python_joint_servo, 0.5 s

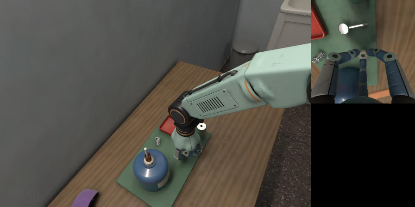R joints 21 30 99 6 42 -148, 456 -187 49, 0 0 -100, -54 84 0, 19, tips 0 -18 146, 16 9 146, -14 8 146. Torso joints 224. Camera 397 159 706, 26 -63 -73, -96 -26 -12
arm.servo_j([0.375, 0.527, 1.723, 0.100, 0.733, -2.582])
arm.gripper.move(0.019)
arm.move_thumb(0.000, -0.018, 0.146)
arm.move_index(0.016, 0.009, 0.146)
arm.move_middle(-0.014, 0.008, 0.146)
torso.move(0.224)

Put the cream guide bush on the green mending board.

arm.servo_j([0.369, 0.575, 1.729, 0.104, 0.674, -2.583])
arm.gripper.move(0.004)
arm.move_thumb(0.000, -0.015, 0.145)
arm.move_index(0.011, 0.007, 0.144)
arm.move_middle(-0.009, 0.006, 0.144)
